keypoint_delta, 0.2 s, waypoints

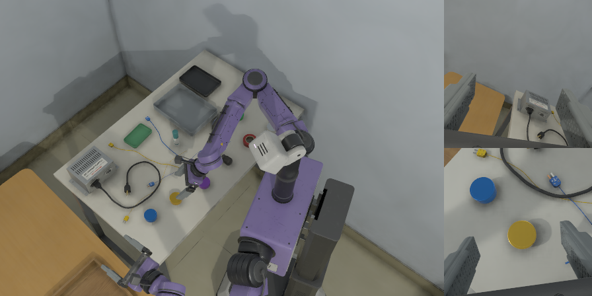R -173 1553 883, -59 81 -7, -11 0 99, 94. L -315 1290 503, -79 7 61, 58 -25 78, 94. Base. Camera 1669, -1 83 56, 100 1 0

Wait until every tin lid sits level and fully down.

R520472502500500500500500500 L500500500 B500500500
